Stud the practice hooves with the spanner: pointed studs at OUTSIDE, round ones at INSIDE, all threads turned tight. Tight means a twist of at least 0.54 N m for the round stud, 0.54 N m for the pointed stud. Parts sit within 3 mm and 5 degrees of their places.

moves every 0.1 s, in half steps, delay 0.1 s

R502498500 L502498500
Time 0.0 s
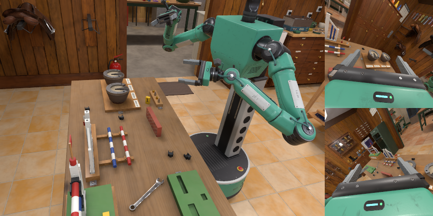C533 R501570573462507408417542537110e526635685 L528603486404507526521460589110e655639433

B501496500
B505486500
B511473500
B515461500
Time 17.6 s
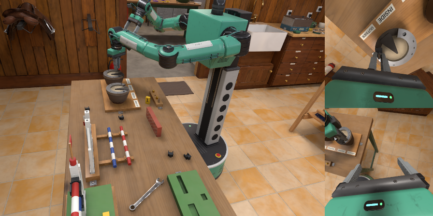C533 R447612652455582464438500578110e507614743 L440649580500600500427500432012e516601525

L506496497498608500500e496484504
L504496496498608500500
L504496496500608500500
L504496496500608500500
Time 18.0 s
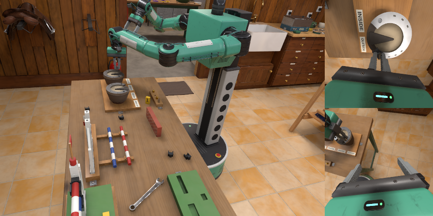C533 R448612652455582464438500578110e507614743 L440649580500600500400500508012e515599524

L504496496500610500500
L502496496500608500500e498486504
L502496496500608500500
L502496496500608502500
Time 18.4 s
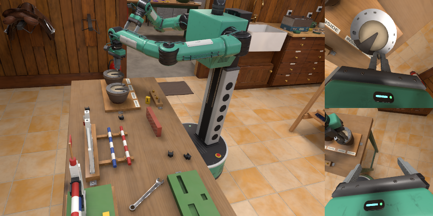C533 R448611652455582464438500578110e507614743 L440649579501600500440500580012e515597524

L502496498500608502500
L502496498500610500500e497488506
L502496498500604500500
L502496498500580502500
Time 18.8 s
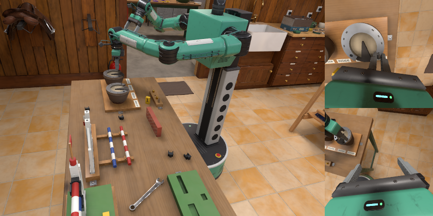C533 R448612652455582464438500578110e507614743 L440649579501600500517500599012e515596524

L502496498500552502510
L502496500500526500509
hold
hold
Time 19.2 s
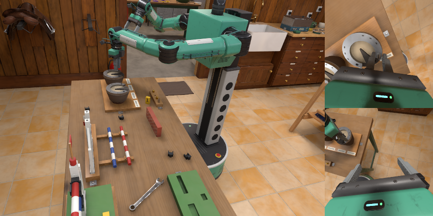C533 R447612652455582464438500578110e507614743 L440649579501600500541500591021e515595524

hold
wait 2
L502498498500454500500
L502498498500408500500e499502506
L504498498500392502500
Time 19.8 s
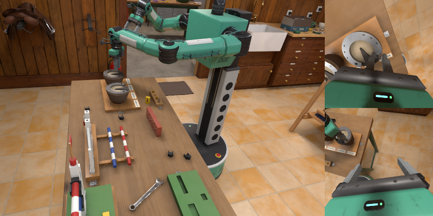C533 R447612652455582464438500578110e507614743 L440649579501600500517500599021e515596524

L504498498500392502500
L504498498500392500500
L502498500500392500500e497502510
L502498500500392500500
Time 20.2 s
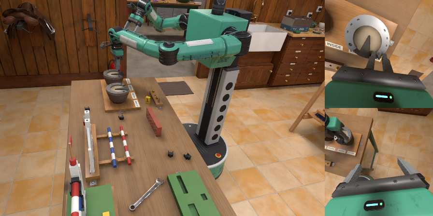C533 R448612652455582464438500578110e507614743 L440649579501600500439500579021e515597524

L502496498500392500500
L504498498500390500500
L504500500500390500500e499506508
L504498500500392500500
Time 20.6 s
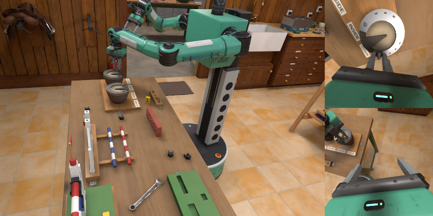C533 R447612652455582464438500578110e507614743 L440649579501600500400501507021e515599524

L502496498500392500500
L504498498500392500500
L504498498500392500500e499510508
L504498498500392500500
